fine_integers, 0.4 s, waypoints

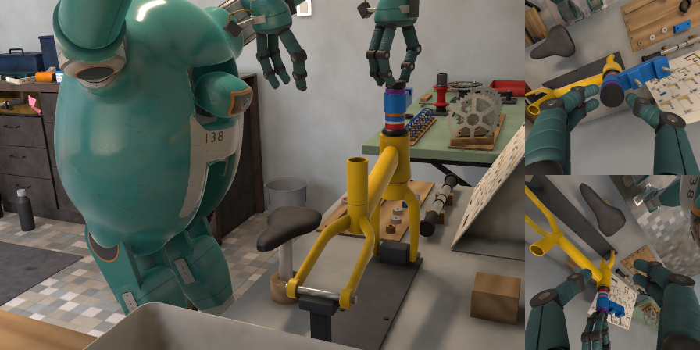R 321 -52 392, 16 22 -96, -81 58 0, 58, tips 0 -38 145, 12 37 147, -12 37 147. L 470 85 382, -1 0 -100, 39 92 -1, 37, tips 0 27 146, 12 -27 147, -12 -27 147. Base. Camera 743 -920 522, -47 83 -30, 88 47 -6
32121,-5175,39212,-13200,25750,1800,5817,0,-3804,14542,1152,3735,14686,-1151,3709,14673,47010,8469,38189,-6261,-30730,69,3739,0,2740,14596,1151,-2706,14689,-1152,-2712,14704,0,0,0

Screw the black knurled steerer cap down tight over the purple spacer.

32128,-5215,39227,-13198,25745,1791,5755,0,-3739,14538,1152,3737,14696,-1152,3745,14677,47010,8469,37989,2975,-31180,101,1403,0,2080,14518,1152,-1826,14666,-1151,-1769,14637,31,-54,0
